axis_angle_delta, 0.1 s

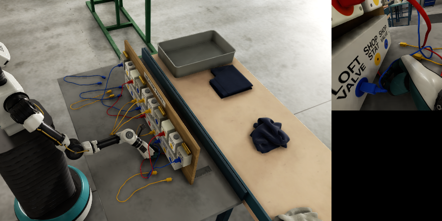R 557 -590 13, 70 -19 -69, -27 -96 0, 0, tips 15 40 122, 17 51 123, 7 45 63, -10 42 56, -22 42 51. Base. Camera -166 -1383 1506, 48 50 -72, 75 -66 4

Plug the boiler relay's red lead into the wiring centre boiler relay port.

position: -2.5 1.1 -0.1; rotation: 0.17 0.86 0.48 2.8; thumb: 0.1 0.6 -0.2; index: 0.1 -0.5 -0.2; middle: 0.0 -0.1 0.0; ring: -0.1 0.0 0.0; little: 0.1 -0.1 0.0
base: 0.0 0.0 0.0
